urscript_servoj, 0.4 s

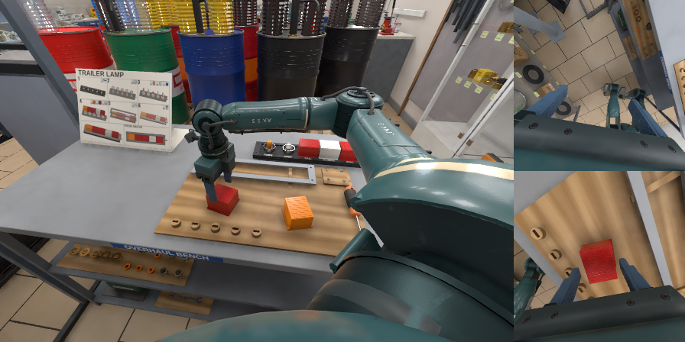R joints 86 51 -89 103 -93 88 25, 462 -233 78, 0 0 -100, 45 -89 0, 70. L joints 144 61 -114 92 117 -112 31, 401 361 356, 0 -1 -100, 0 -100 1, 110. Torso joints 297. Base. Head -40 40. Camera 94 -55 474, 58 -49 -65, -64 -77 0
servoj([1.4944, 0.8853, -1.5538, 1.7898, -1.6291, 1.5417, 0.4386]) # right
rq_move(92) # right
servoj([2.5048, 1.0572, -1.9956, 1.6070, 2.0412, -1.9519, 0.5453]) # left
rq_move(0) # left
set_torso([0.297])
set_base([0.000, 0.000, 0.0000])
set_head([-0.6995, 0.7025])

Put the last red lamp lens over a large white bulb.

servoj([1.4724, 0.8833, -1.5631, 1.7854, -1.6485, 1.5190, 0.4377]) # right
set_base([0.000, 0.000, 0.0001])
set_head([-0.6985, 0.7022])
